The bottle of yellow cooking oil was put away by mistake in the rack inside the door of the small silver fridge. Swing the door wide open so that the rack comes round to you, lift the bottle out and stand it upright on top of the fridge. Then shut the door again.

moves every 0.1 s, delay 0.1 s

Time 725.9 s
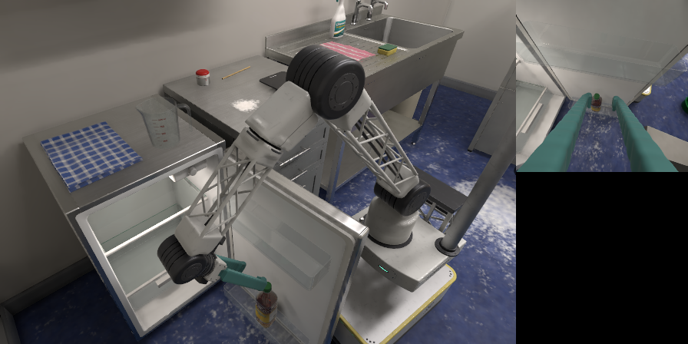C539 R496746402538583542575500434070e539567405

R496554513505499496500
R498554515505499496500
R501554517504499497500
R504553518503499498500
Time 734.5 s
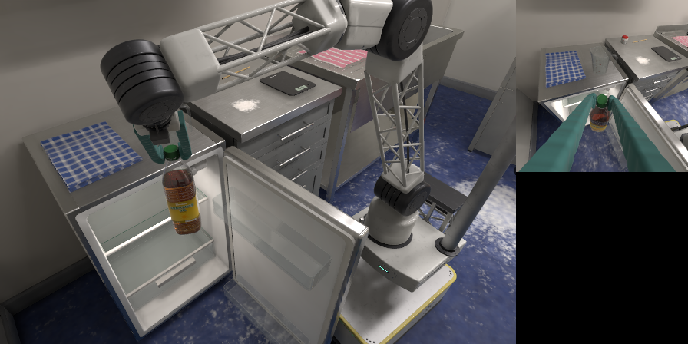C539 R443622422482575563596499528039e572541423

R475452517501489501500
R472454520502489501500
R468459523502489501500
R465465527501489502500
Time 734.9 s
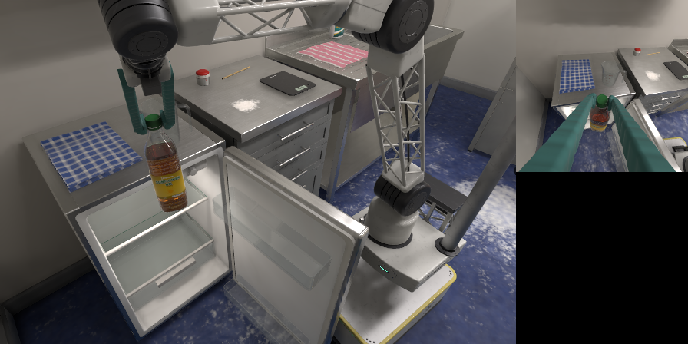C539 R433602429473575560591499542039e573540428

R461474531501489502500
R460481534501489502500
R458490535501489502500
R458495536501489502500
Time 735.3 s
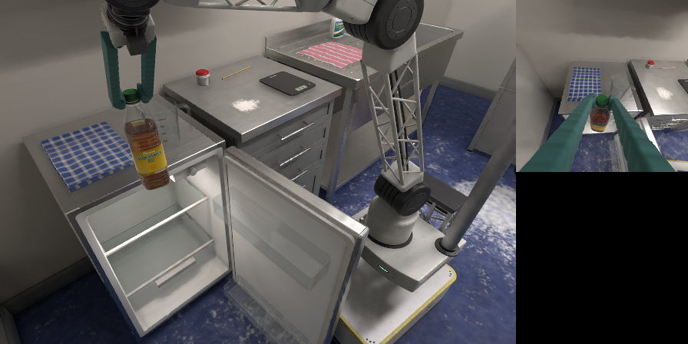C539 R415591443463576554582499557039e569540436

R458497536501489502500
R458498536501489501500
R459498537501490501500
R460499538501493502500
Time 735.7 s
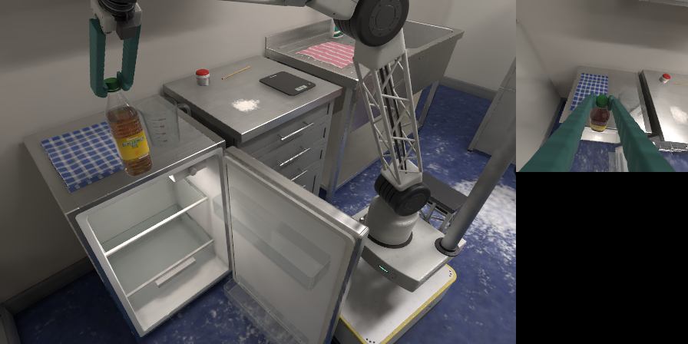C539 R399591457456575549574499568039e565540442

R461499540501496502500
R462498541
R463498542
R463498542
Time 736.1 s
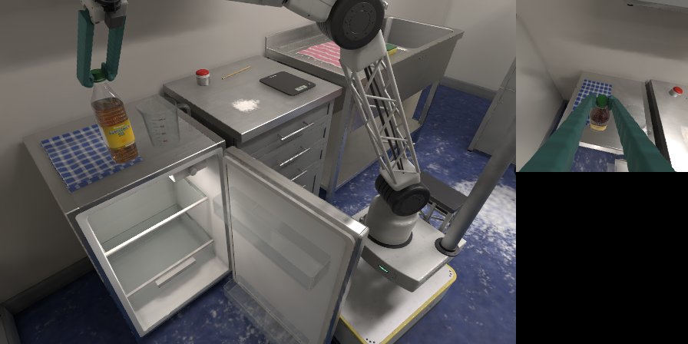C539 R382591474452575545569500573039e555545449

R464498542
R465498542
R468497545
R472497548
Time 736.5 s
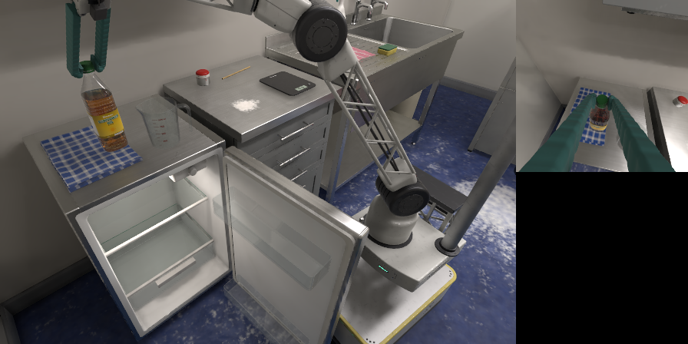C539 R367591492452575545569500573039e538555455

R481497551
R490497553
R506497552
R521497549
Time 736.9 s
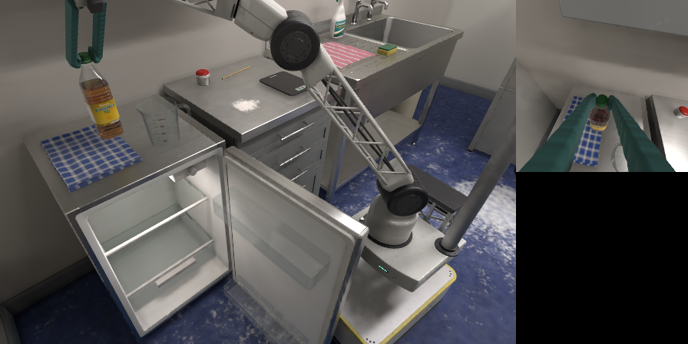C539 R358591513452575546569500573039e527563465

R535495544
R541496539
R541500537
R537504533
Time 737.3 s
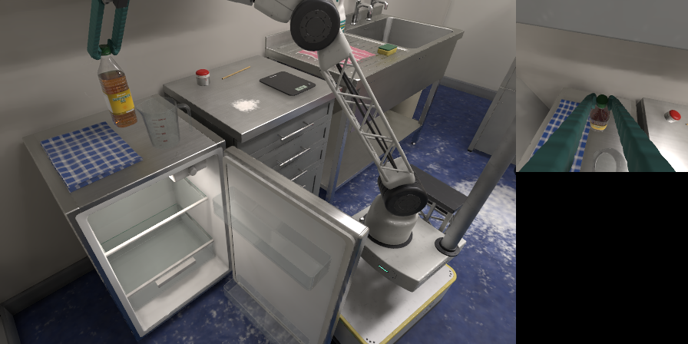C539 R369591532451574546569500573039e544551473

R527512524
R517516514
R508515504
R503511500
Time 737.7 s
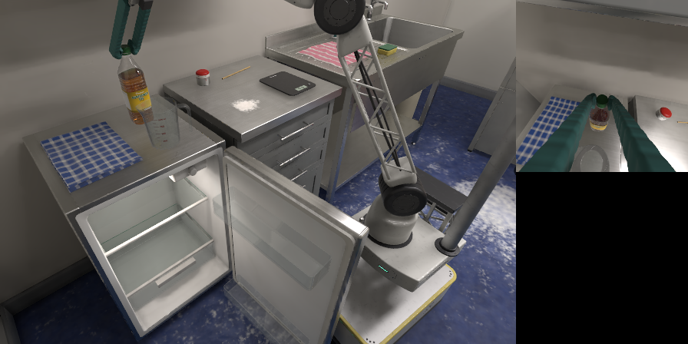C539 R380596543451574546569500573039e557543476

R501507499
R501505499
hold
R501499499
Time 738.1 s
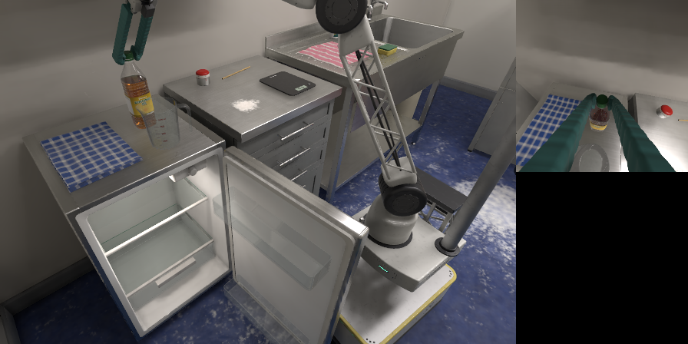C539 R381601544452574546569500572039e558543476

hold
hold
R501498499
hold
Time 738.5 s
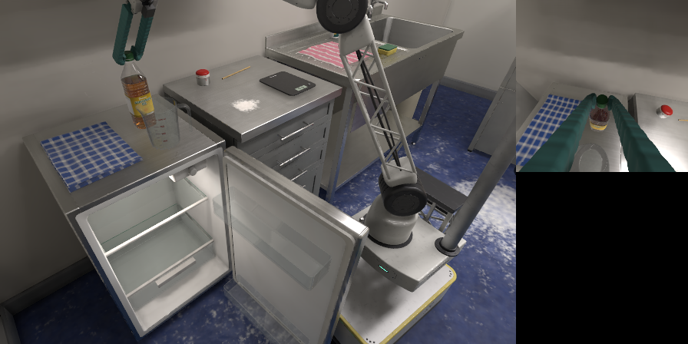C539 R381601544452574546569500572039e558543476

hold
hold
hold
hold
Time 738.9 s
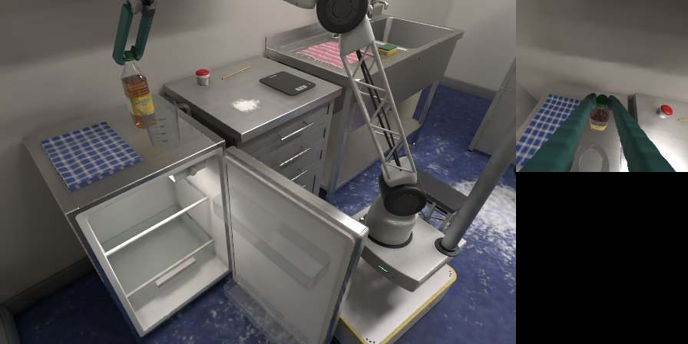C539 R381601543452574546569500572039e558543476

hold
hold
R500500500500500500524
hold
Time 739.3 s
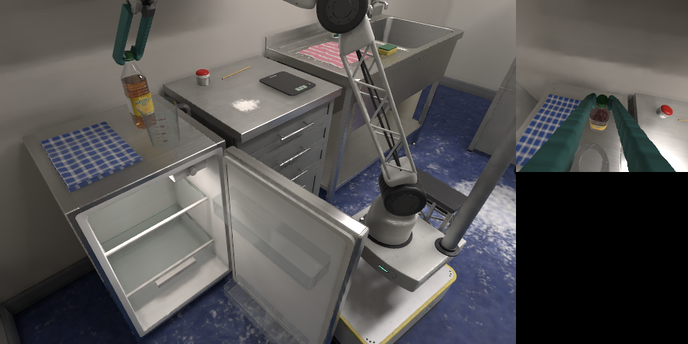C539 R381601543452574546569500572039e558543476

hold
hold
hold
hold
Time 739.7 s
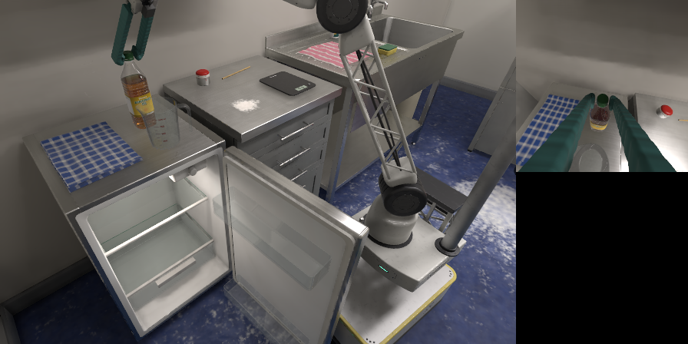C539 R381601543452574546569500572053e558543476

hold
hold
R502499498500500500506
R507499494
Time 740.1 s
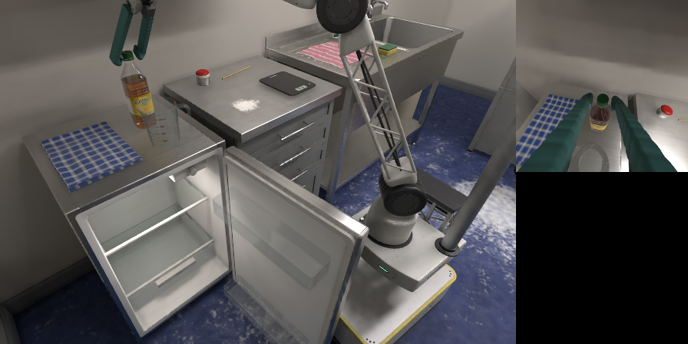C539 R381601543452574546569500572063e558543476

R514499487
R523499478
R532498470
R539499466
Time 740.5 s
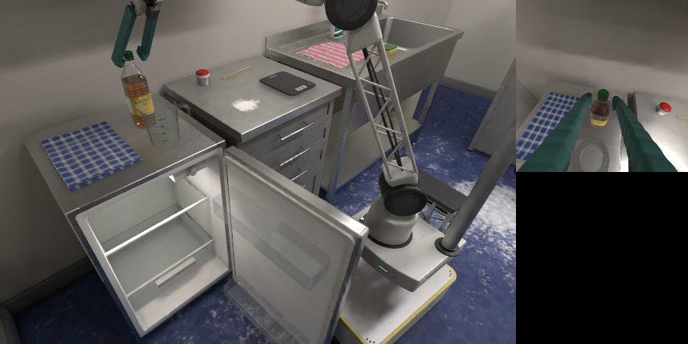C539 R386601538451574546569500572069e565539474

R543501466
R545506469497503498500
R548510473495506497500
R548515477492510495500
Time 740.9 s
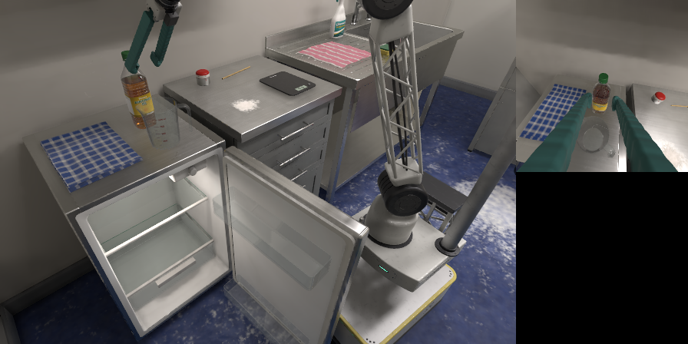C539 R404602525451573547570501572069e583532468

R550516479490514494500
R549519481490515493500
R550519482490516493500
R550520483490516493500
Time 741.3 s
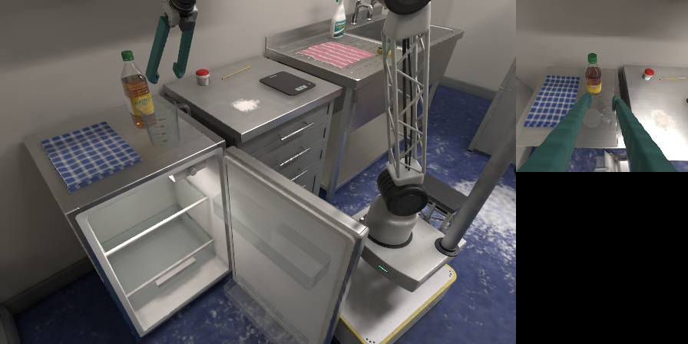C539 R424608515463580546581504559069e592529465

R550520483490516493500
R551519483489516493500
R550520483489516493500
R550520483490516493500
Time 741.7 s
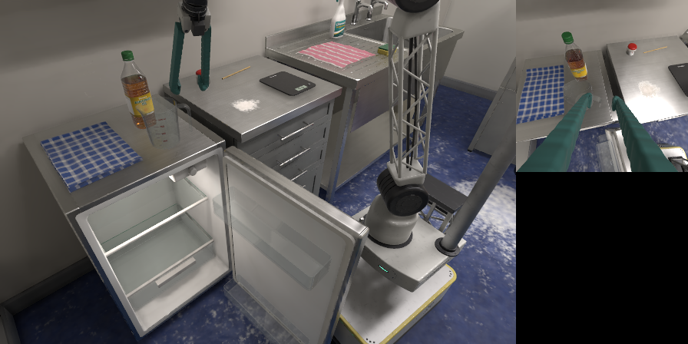C539 R445617508478588541592505539069e597528464

R550519482490515493500
R550519482490515493500
R550519482490516493500
R549520482490516493500
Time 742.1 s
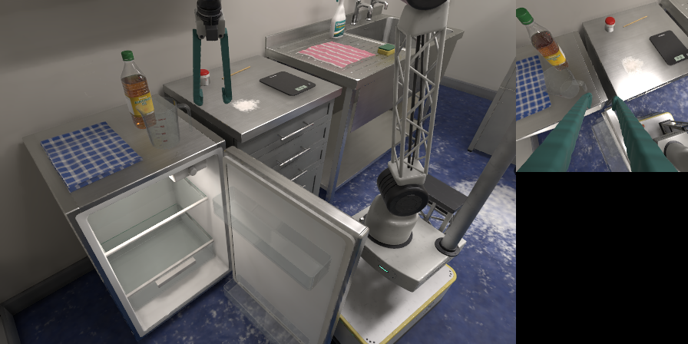C539 R466625501492594533598502519069e603526465

R549519482489516494500
R550519482489516494500
R550519482490515494500
R550520482490515494500
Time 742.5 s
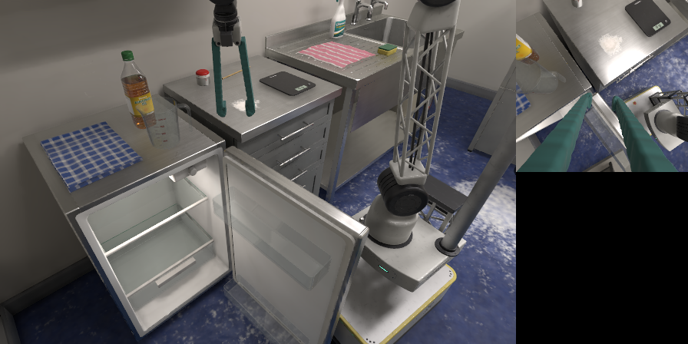C539 R487633494504598520600496497069e611525466

R550519482490515494500
R549520482490515494500
R548520482490515494500
R547522482490515494500
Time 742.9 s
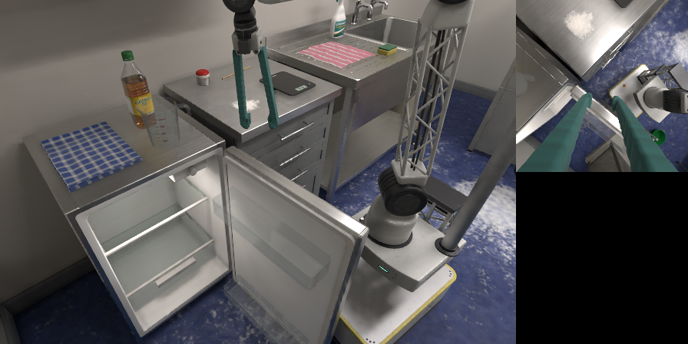C539 R508642486513599505596488477069e621524467

R546524482491515494500
R545528482491515494500
R542532483491515494500
R536537484491515494500
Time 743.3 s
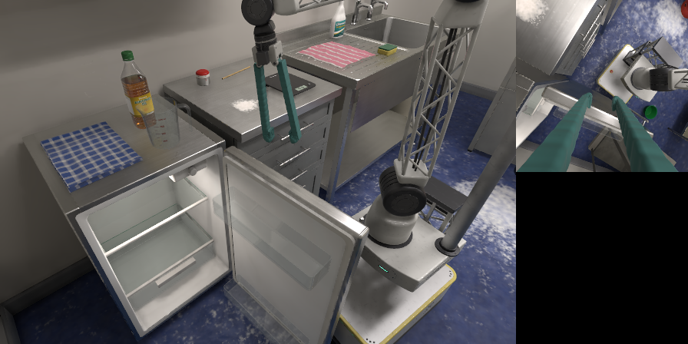C539 R527652479520597489588477459069e630523466

R530542485491515494500
R521547487491515494500
R513551488492514495500
R504552486493514495500
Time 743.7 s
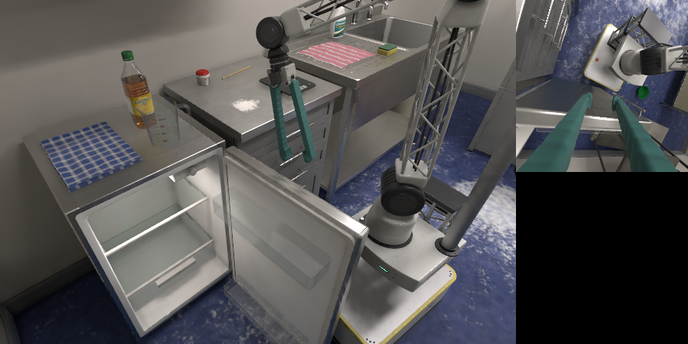C539 R540669472522593470575464444069e630523468

R498546483494513496500
R490534481496508498500
R485520479
R484509481
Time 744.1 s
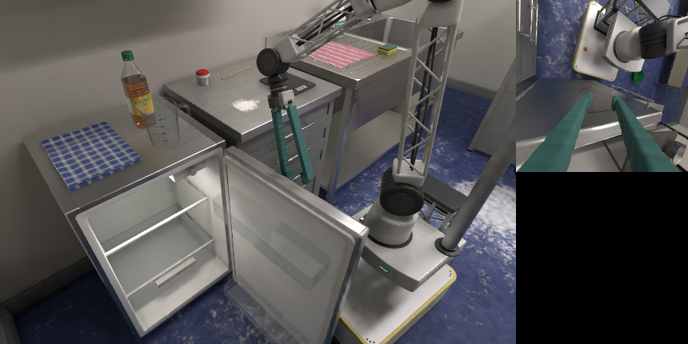C539 R540689466522588457562454437069e617524473

R486502485
R489499488500503501500
R490499488500505501500
R489499487500508501500
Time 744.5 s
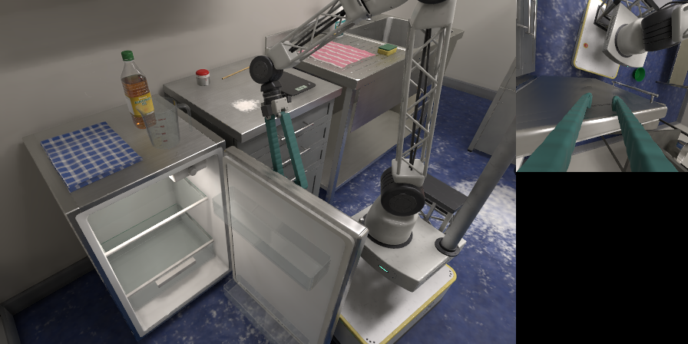C539 R534691459522588458562454436069e613525473

R487500485499509501500
R483500482499510501500
R478500479499512500500
R473499476500514500500
